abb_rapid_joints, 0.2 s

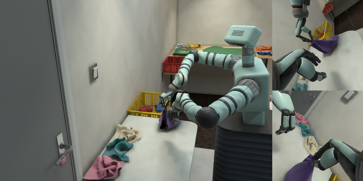R joints 97 41 -91 106 64 -63 93, 509 25 295, 8 5 -100, 87 49 10, 0, tips 10 25 104, 17 36 103, 6 39 106. L joints 58 74 -59 128 77 -55 41, 427 154 271, 2 -4 -100, -67 74 -4, 32, tips 12 -17 105, 18 -62 106, 3 -62 105. Torso joints 242. Base. Camera 214 1523 997, 28 -89 -36, -96 -29 -3
T_ROB_R: MoveAbsJ [96.8,40.5,-90.8,106.3,64.5,-62.9,93.3], vmax, fine, tool0;
T_ROB_R: g_MoveTo 0.0;
T_ROB_R: Set_thumb [10.1,25.3,104.1];
T_ROB_R: Set_index [17.1,36.4,103.4];
T_ROB_R: Set_middle [6.3,38.6,105.7];
T_ROB_L: MoveAbsJ [57.8,73.8,-59.5,128.5,77.1,-55.0,40.5], vmax, fine, tool0;
T_ROB_L: g_MoveTo 32.2;
T_ROB_L: Set_thumb [12.3,-16.9,104.6];
T_ROB_L: Set_index [18.1,-61.7,105.8];
T_ROB_L: Set_middle [3.3,-61.6,105.5];
Set_torso [242.4];
Set_base [0.0,0.0,0.0];

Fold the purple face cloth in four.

T_ROB_R: MoveAbsJ [100.2,43.4,-89.7,112.2,69.1,-66.0,95.2], vmax, fine, tool0;
T_ROB_R: g_MoveTo 0.3;
T_ROB_R: Set_thumb [14.5,46.9,96.2];
T_ROB_R: Set_index [16.0,25.8,98.2];
T_ROB_R: Set_middle [3.9,30.8,101.0];
T_ROB_L: MoveAbsJ [57.8,74.2,-59.5,128.3,77.9,-54.4,39.2], vmax, fine, tool0;
T_ROB_L: g_MoveTo 32.5;
T_ROB_L: Set_thumb [12.5,-16.8,104.9];
T_ROB_L: Set_index [18.1,-61.8,105.8];
T_ROB_L: Set_middle [3.4,-61.4,105.4];
Set_base [0.0,0.1,0.0];
